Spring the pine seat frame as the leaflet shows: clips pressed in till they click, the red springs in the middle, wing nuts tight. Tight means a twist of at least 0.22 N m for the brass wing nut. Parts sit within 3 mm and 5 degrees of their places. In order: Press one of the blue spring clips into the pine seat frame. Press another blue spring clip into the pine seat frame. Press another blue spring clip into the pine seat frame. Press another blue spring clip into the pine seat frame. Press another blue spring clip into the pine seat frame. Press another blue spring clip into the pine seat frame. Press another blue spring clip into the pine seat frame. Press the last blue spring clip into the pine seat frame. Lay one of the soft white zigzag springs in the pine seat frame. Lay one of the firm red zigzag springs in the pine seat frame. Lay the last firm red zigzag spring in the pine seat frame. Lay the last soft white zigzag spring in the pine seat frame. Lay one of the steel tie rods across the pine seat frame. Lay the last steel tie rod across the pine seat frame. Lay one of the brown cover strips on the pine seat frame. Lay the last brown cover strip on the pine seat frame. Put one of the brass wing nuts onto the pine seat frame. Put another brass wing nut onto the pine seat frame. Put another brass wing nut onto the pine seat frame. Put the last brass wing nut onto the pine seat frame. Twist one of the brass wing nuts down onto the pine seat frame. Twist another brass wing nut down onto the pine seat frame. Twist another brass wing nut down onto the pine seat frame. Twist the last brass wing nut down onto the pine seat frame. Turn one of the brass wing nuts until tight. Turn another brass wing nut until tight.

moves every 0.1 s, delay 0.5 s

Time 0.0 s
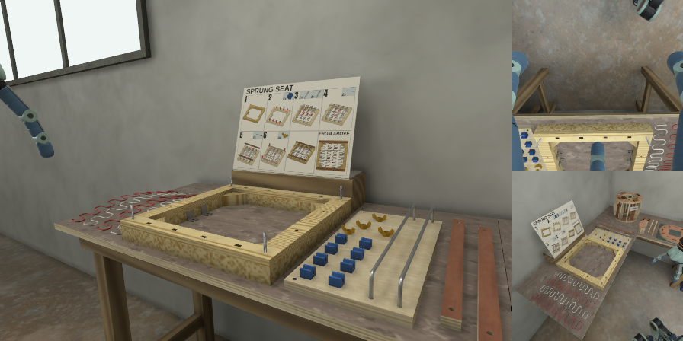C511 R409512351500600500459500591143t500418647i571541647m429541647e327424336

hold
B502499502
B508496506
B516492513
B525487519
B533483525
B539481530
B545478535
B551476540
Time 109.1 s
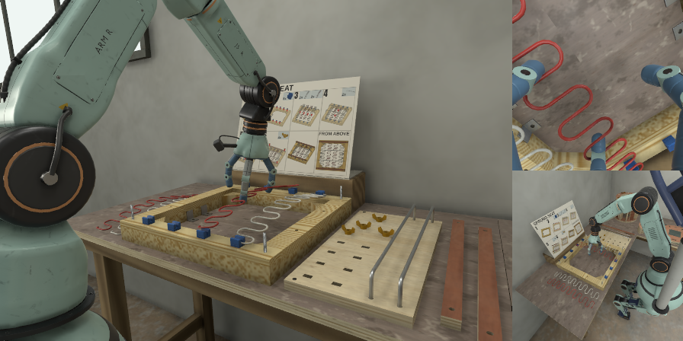C511 R491552453482598511511491599109t500434646i550529646m446533646e458440392

Rt500505501i498499500m505494501
Rt500506501i497498500m506494501
R500500500t500507501i496498501m507493501
Rt500505501i498499501m505495501
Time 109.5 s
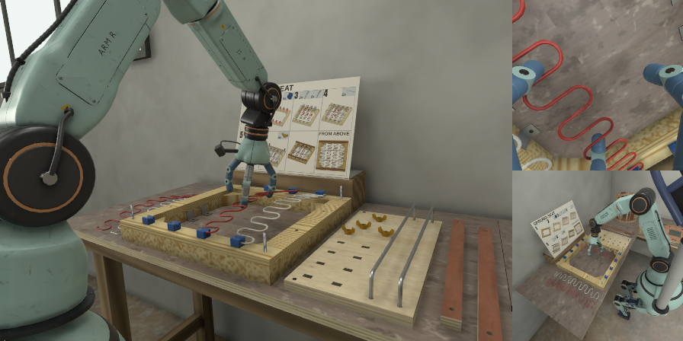C511 R492554453482598511511491599110t500434646i551529647m446533646e459440392

Rt500501500i501500500m502498500
R500500500t500498500i503502499m499500500
Rt500496500i505503499m497501500
Rt500495500i506504500m495502500
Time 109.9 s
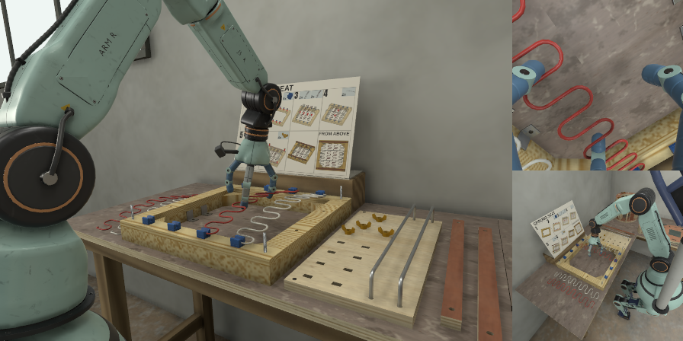C511 R492554453482598511511491599107t500435646i549528647m446532646e459441393

Rt500493500i511506500m492503500
Rt500498500m495502500
hold
Rt500503500
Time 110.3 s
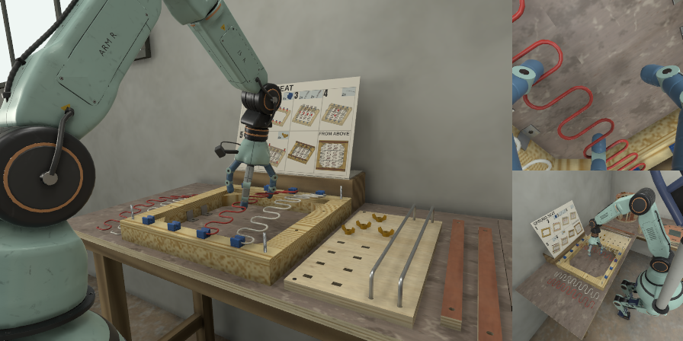C511 R492555453482598511511491599111t500432646i550529647m445533646e459441393

Ri501501500
Rm500499500
hold
hold
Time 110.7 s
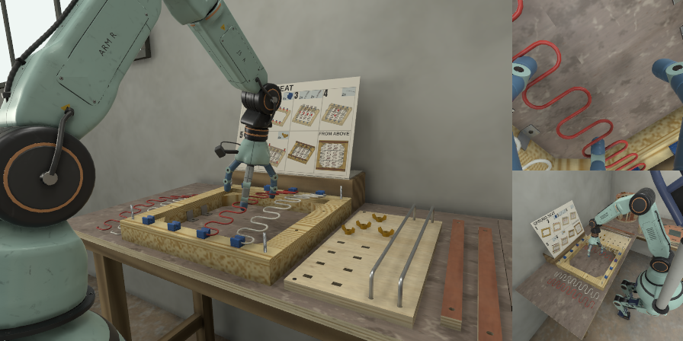C511 R492555453482598511511491599126t500429647i561535647m439536646e459441393

R500490500
R498479501
R488475507
R476477516
R465485523500500500500
R459494526
R457498528
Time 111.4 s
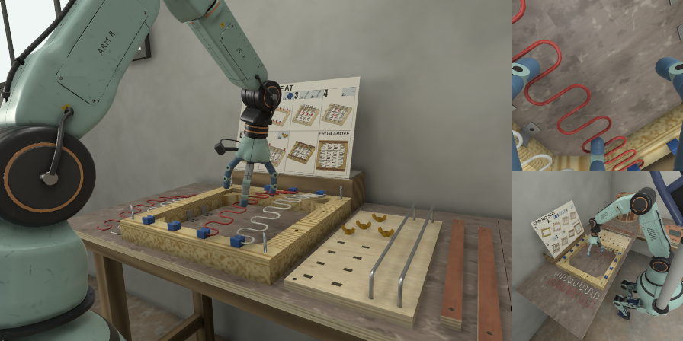C511 R491550453482598511511491599126t500430646i561535647m439535646e458439391

R457500528501499500500
R457500528
R457500528
R457500528
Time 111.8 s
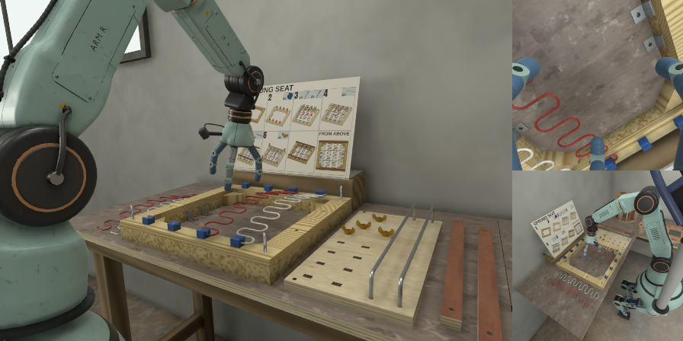C511 R477543462483598511511491599126t500430646i561535647m439535646e452437391

R456500529
R457500529
R456500528
R457500528
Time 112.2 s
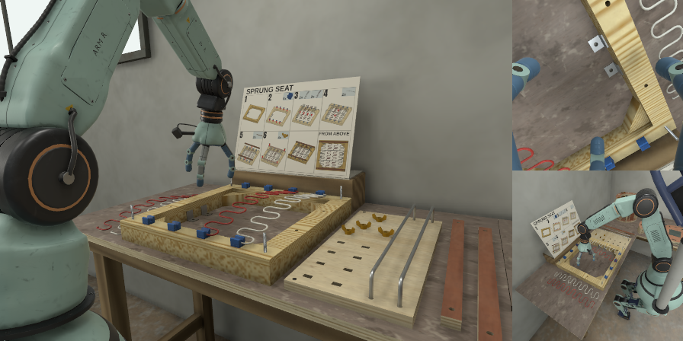C511 R458543475483598511510490599126t500430646i561535647m439535646e447438396

R457500528
R457501528
R457503528501500500500
R460511526
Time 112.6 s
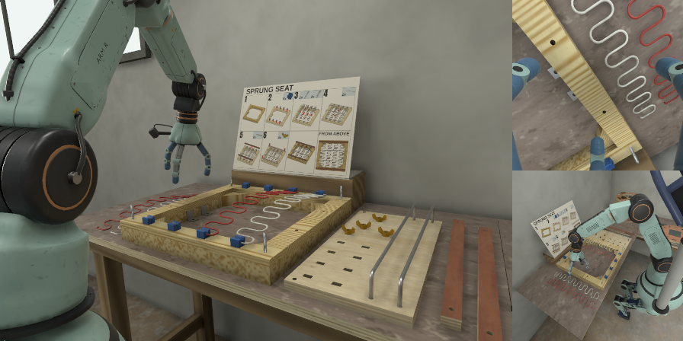C511 R439543488483598511510491599126t500430646i561535647m439535646e441442404

R465521523
R479530514
R493534505
R499529500501499501500
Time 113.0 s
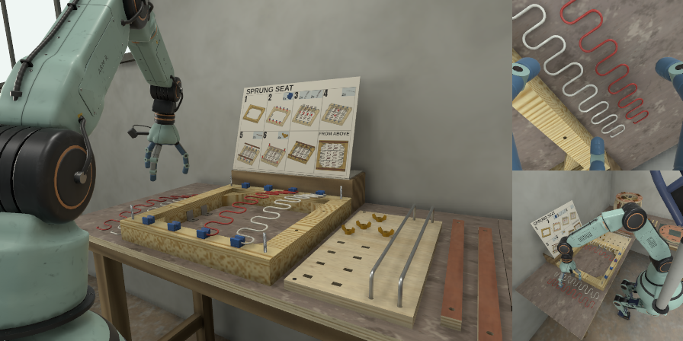C511 R420544500483598511510491599126t500430646i561535647m439535646e434449413

R500521500501499500500
R501510500
hold
hold
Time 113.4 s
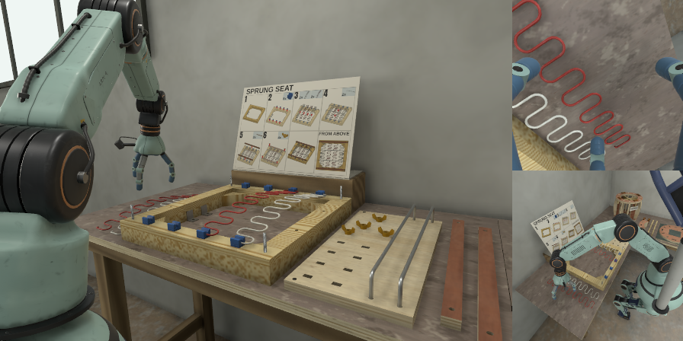C511 R410556507483598511510490599126t500430646i561535647m439535646e429457422

R500500500
R500502500
R500508500
R500515499
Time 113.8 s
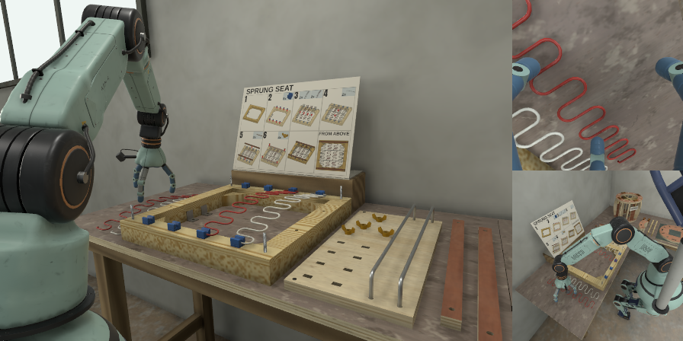C511 R410561507483598512509490599126t500430646i561535647m439535646e429459423

R499516499
R499514499
R500508499
R500503500
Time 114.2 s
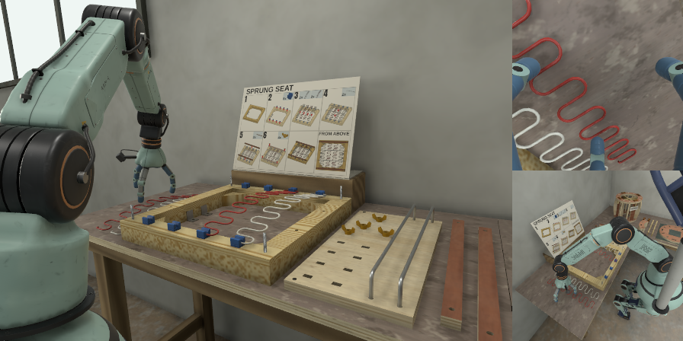C511 R410563507483598512509490599126t500430646i561535647m439535646e429460424

hold
Rt500505500i496498500m505497500
hold
Ri496498500m505497500
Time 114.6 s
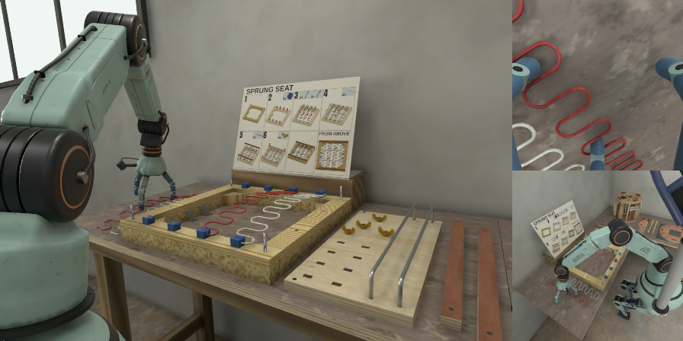C511 R410569506483598512509490599126t500430646i561535647m439535646e429462425

Rt500502500i496498500m505497500
Rt500497500i496497500m501500500
Ri496497500
Rt500503501i497498501m505497501
Rt500506501i495497501m509495501
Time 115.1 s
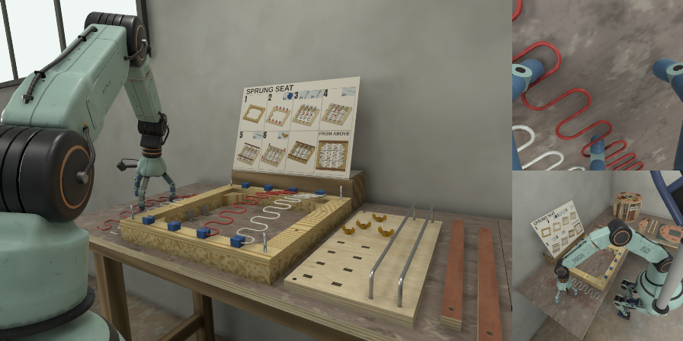C511 R410569506483598512509490599116t500434646i557533647m443533646e429462425

hold
Rt500507500i495497500m508494500
hold
Rm506493501
Rm505492501
R500493500
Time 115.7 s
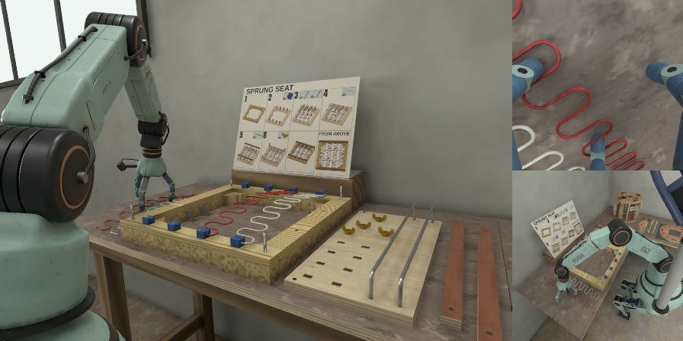C511 R410569506483598512509490599110t500433647i552530647m446532647e429462425

R500483500t500504501i501501500m504492501
R500470500t500503501i502502500m503494501
R501457499499500500500i503502500m502495501
R507452495t500503500i504502499m502496500
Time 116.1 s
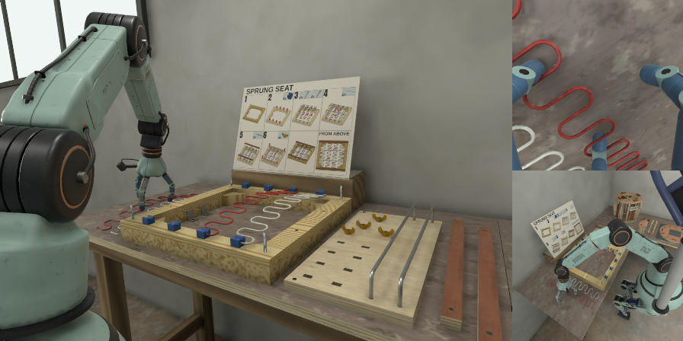C511 R410569506483598512509490599106t500434646i548527647m447533646e429462425

R517454489t500505500i501500500m504494500
R529463482500500500500t500506500i497498500m507493500
R539478476t500507501
R544489472
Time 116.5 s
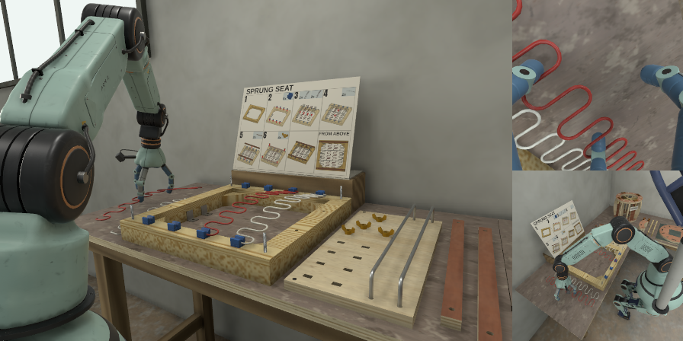C511 R410556506483598512509490599109t500433647i549529647m446532647e429457421

R546496471t500506501m505493501
R547499471t500504501i501501500m503494501
R546500471i503502500m502495501
R546500471t500503500i504502500
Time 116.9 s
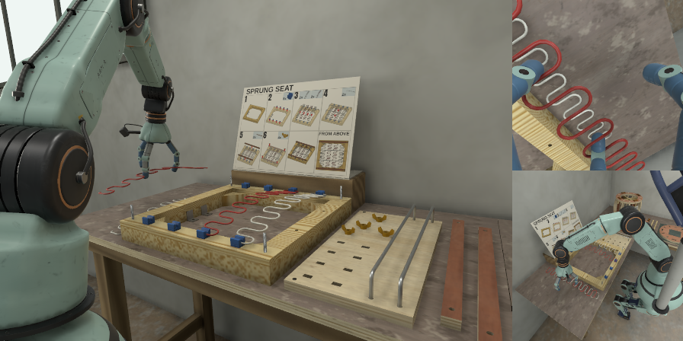C511 R422540499483598512509489599108t500434646i549528647m447532646e435447411

R546500471m503496500
R546501471t500505500i499499500m506494500
R546502471t500506501i497498500m508493500
R541507474t500507501i496498500
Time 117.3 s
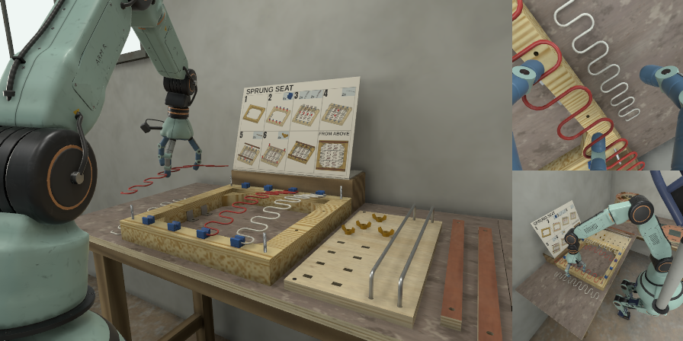C511 R442539486482598512509489599108t500434647i549528647m446532647e442440401

R534514479
R523519486t500506501i499500500m504494501
R510520493t500504501i502501500m502494501
R502515499t500503501i504502500m502495501
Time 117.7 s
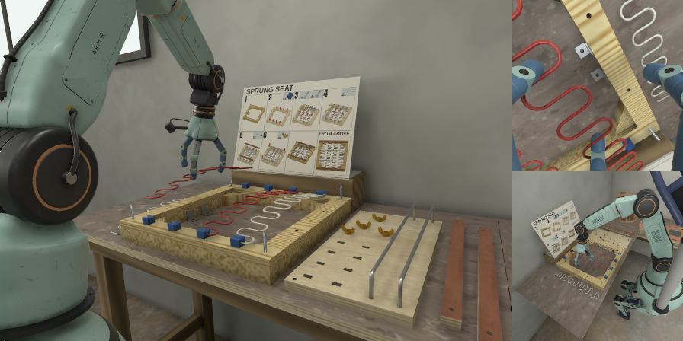C511 R463540473482598512509489599109t500434646i550528647m447532646e448437393

Rm502496501
Rt500503500i503502500
Rt500506500i498499500m507494500
Rt500507500i496498500m508493500
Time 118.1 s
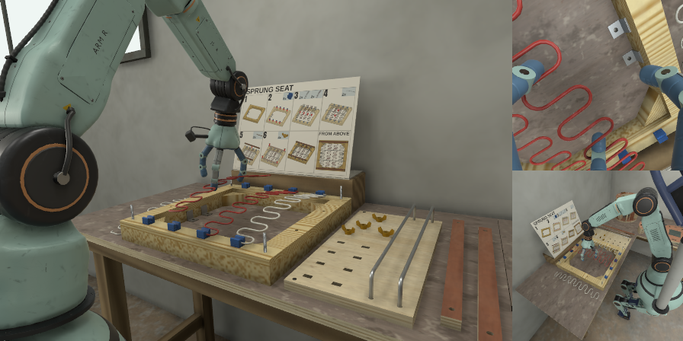C511 R473547466483598512509489599107t500434647i548528647m446532646e451438393

R500502500
R499505501500501500500
R499507501t500505501i500500501m504493501
R499508500t500504501i502501500m503494501
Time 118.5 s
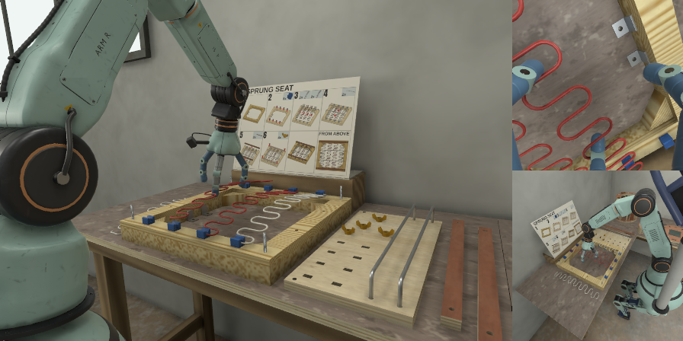C511 R473549466483598512509490599110t500434647i551529647m445532647e452439394

R500508500t500503501i503502500m502495501
R501507500i503502499m502496500
R501505499t500505501i501501500m504494501
R501503499t500507501i498499500m506493501
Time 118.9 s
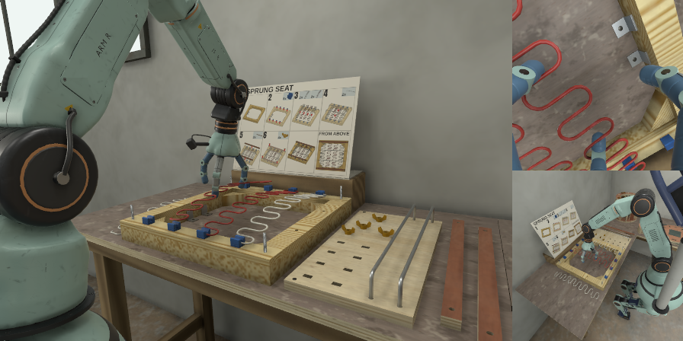C511 R473551466483598512510490599106t500434646i548527647m447532646e452439395

R501502500i497498500
Rm507493500
R500500500500500500500
Rm507492500
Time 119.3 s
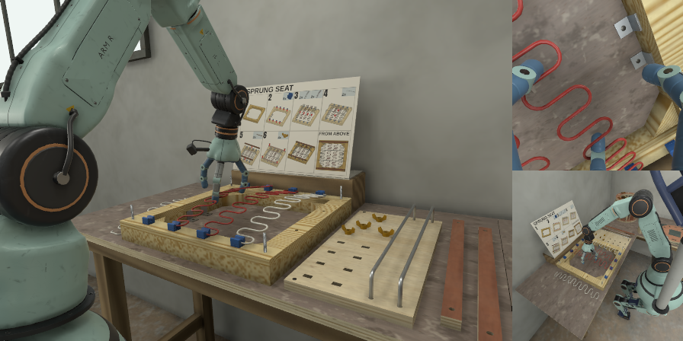C511 R473554466483598512510490599110t500433647i551529647m446532646e453440396

Rm505493500
Rt500503500m502496500
Rt500501500m500500501
R500500500500500500500t500498500i502501500m498501500
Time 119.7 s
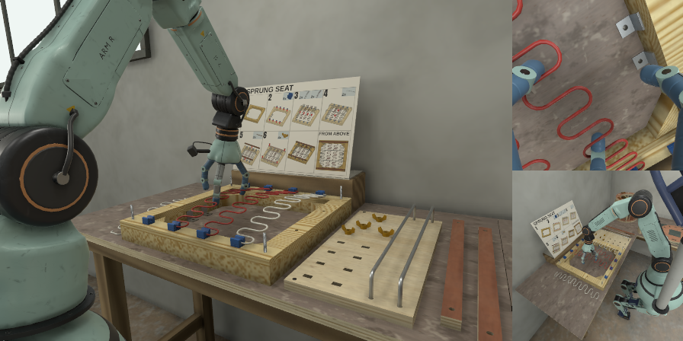C511 R473555466483598511510490599107t500434647i548528647m447532646e453441397

Rt500496500i504502500m497502500
Rt500492500i512507500m493503500
Ri512507500m492503500
Rt500499500m496501500
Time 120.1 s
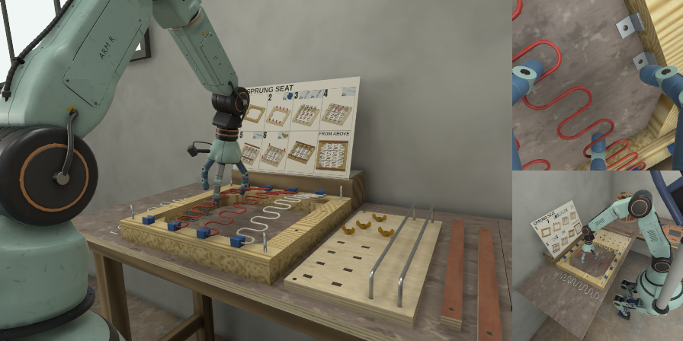C511 R473555466483598511510490599108t500433647i548528647m446532646e453441397

Rt500503500i504502499
hold
hold
hold
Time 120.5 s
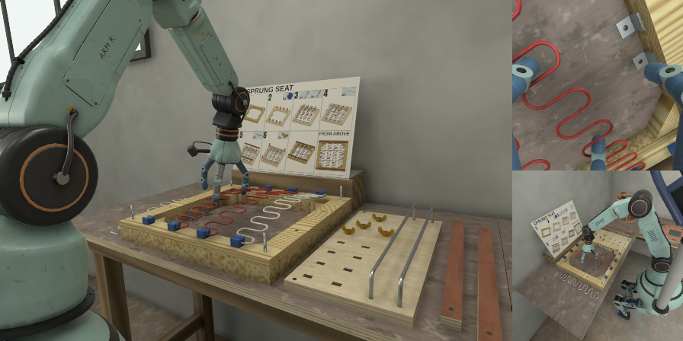C511 R473555466483598511510490599124t500426647i557533647m440536647e453441397

hold
R500489500
R497478501
R485474509
R472477518
R461486525
R455495528
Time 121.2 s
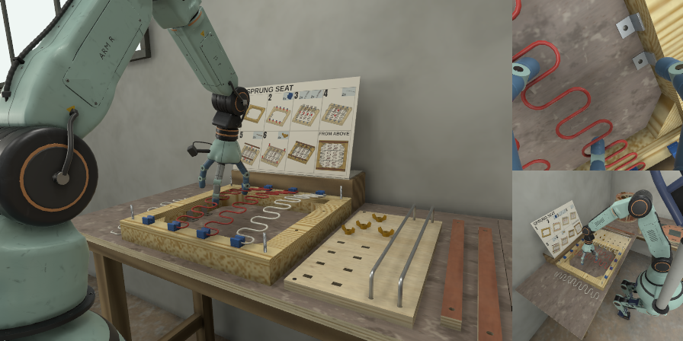C511 R473554466483598511510490599125t500429647i561535647m439535646e453440396

R453499529
R453500529
R454500529
R454502529501499500500
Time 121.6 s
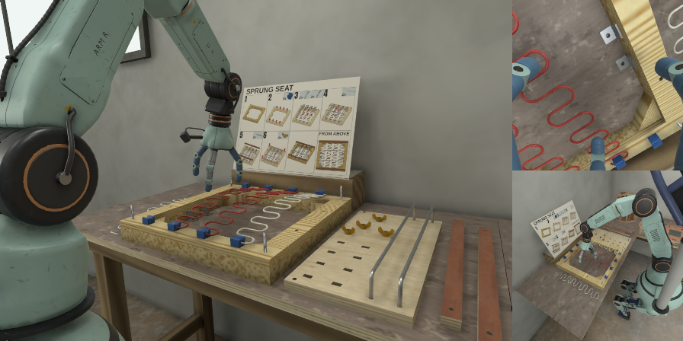C511 R464544472483598511510490599126t500429647i561535647m439535646e448438395

R455509527
R461518524
R475529516501500501500
R488536508
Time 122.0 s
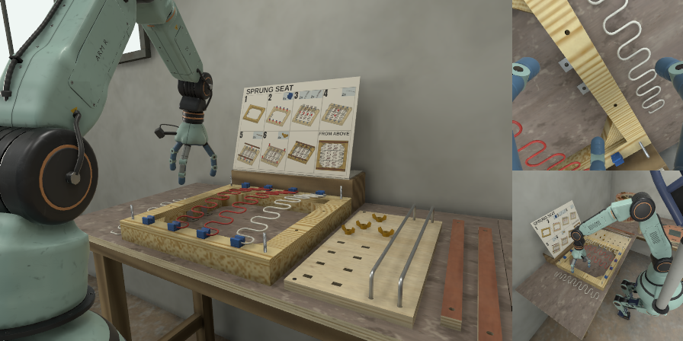C511 R444543484483598511510491599126t500429647i561535647m439535646e442442403

R497532502
R500522500
R501512499
hold
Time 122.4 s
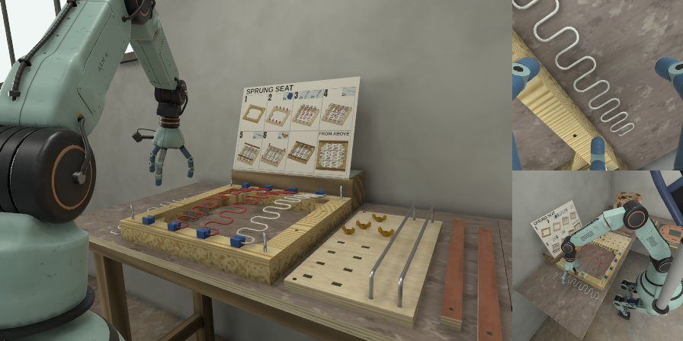C511 R426549496483598511509491599126t500429647i561535647m439535646e436449413

hold
hold
R500507500
R500515500
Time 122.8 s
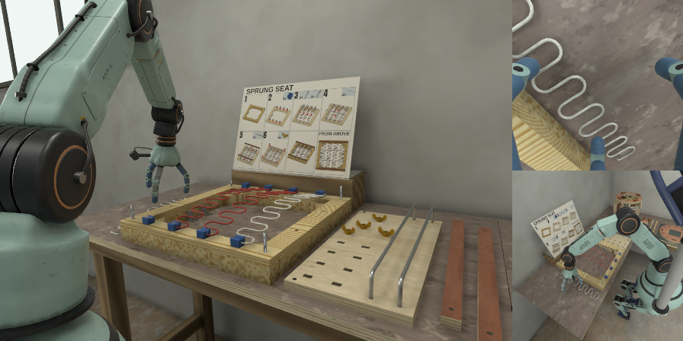C511 R424561497483598511509490599126t500429647i561535647m439535646e436453417

R500517500
R500514499
R500507499
hold
